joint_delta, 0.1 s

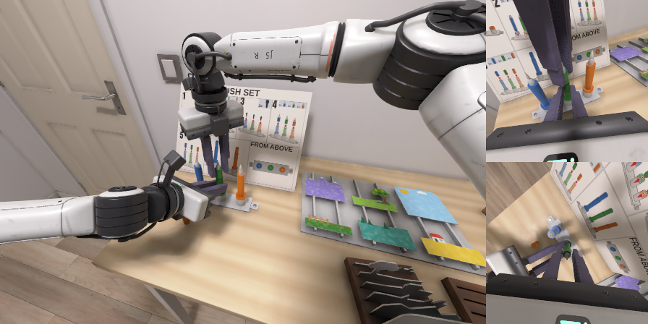R joints 115 9 -108 70 -62 86 37, 515 -28 970, 1 0 -100, 34 -94 0, 27. L joints 91 37 -103 123 -151 46 71, 510 -24 913, 62 -56 -54, -67 -74 0, 18. Torso joints 289. Base. Head -12 38. Camera 154 -18 1271, 77 -16 -62, -21 -98 0

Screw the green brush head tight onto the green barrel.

R477506537499466521223500 L501499499499502500499496 B500500500
